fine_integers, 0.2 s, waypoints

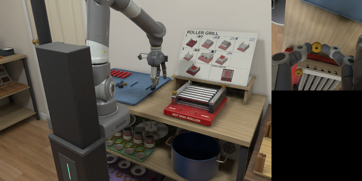R 459 -34 140, 0 1 -100, 95 32 0, 19, tips 0 -23 175, 30 103 174, 0 20 177, -30 95 176. Base. Camera -592 -725 620, 72 58 -39, 61 -79 -5
45900,-3417,13996,-18302,-25440,-158,1937,0,-2281,17519,3034,10262,17362,0,1986,17741,-3034,9454,17633,0,0,0

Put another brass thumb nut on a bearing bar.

46020,-9375,15188,-15793,-27099,40,476,0,-1274,17174,3034,10788,17000,0,359,17155,-3034,9433,17647,-1,0,-2
